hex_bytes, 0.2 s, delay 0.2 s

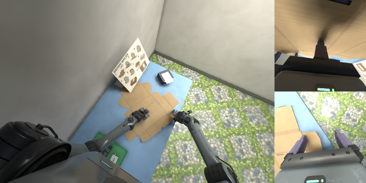R 353 948 133, 22 96 17, 58 2 -81, 94. L 93 953 173, 45 83 32, -57 0 82, 0. Base. Camera 1773, 0 93 36, 100 0 0

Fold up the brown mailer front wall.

8327B979180080080000B800800800800800800FF6800800800
